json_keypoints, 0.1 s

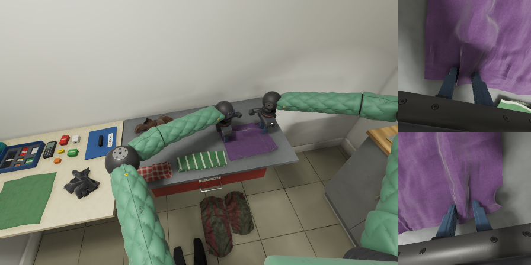R 786 -343 774, 0 5 -100, 100 -8 0, 29. L 803 -127 774, 0 -5 -100, -100 7 0, 30. Base. Camera 145 148 1645, 64 -13 -75, -28 -96 -7
{"right": {"points": [785.4, -349.1, 893.8, 761.3, -341.6, 774.0, 810.4, -345.3, 774.0]}, "left": {"points": [803.2, -121.4, 893.9, 778.0, -125.5, 774.0, 827.5, -129.2, 774.0]}, "base": [0.0, 0.0, 0.000]}

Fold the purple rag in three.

{"right": {"points": [785.2, -349.4, 890.9, 761.0, -341.7, 771.0, 809.9, -345.4, 771.0]}, "left": {"points": [804.4, -120.9, 891.2, 778.6, -125.4, 771.5, 827.9, -129.1, 771.2]}, "base": [-0.1, 0.1, 0.000]}
